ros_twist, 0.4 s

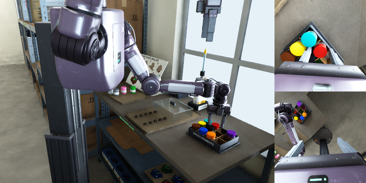R 443 28 541, 0 0 -100, 0 -100 0, 110. L 589 300 55, -1 0 -100, 100 -3 -1, 56. Base. Camera 325 -746 608, -15 93 -35, 99 16 1

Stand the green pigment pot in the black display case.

right_twist: {linear: {x: 0.000, y: 0.000, z: 0.000}, angular: {x: 0.00, y: 0.00, z: 0.00}}
right_gripper: {position: 0.110}
left_twist: {linear: {x: 0.000, y: 0.002, z: 0.014}, angular: {x: 0.00, y: 0.00, z: 0.00}}
left_gripper: {position: 0.056}
cmd_vel: {linear: {x: 0.000, y: 0.000}, angular: {z: 0.000}}
